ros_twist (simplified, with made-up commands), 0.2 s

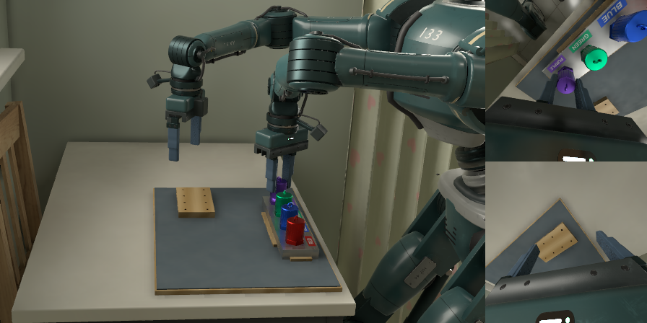R 538 -196 118, 0 0 -100, -43 -90 0, 110. L 346 -92 73, 0 -1 -100, 82 57 -1, 33. Base. Camera 625 1305 622, -13 -93 -33, -99 12 5

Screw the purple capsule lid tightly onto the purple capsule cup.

right_twist: {linear: {x: 0.000, y: 0.000, z: 0.000}, angular: {x: 0.00, y: 0.00, z: 0.00}}
right_gripper: {position: 0.110}
left_twist: {linear: {x: 0.002, y: -0.002, z: -0.007}, angular: {x: 0.00, y: 0.00, z: 0.00}}
left_gripper: {position: 0.016}
cmd_vel: {linear: {x: 0.000, y: 0.000}, angular: {z: 0.00}}
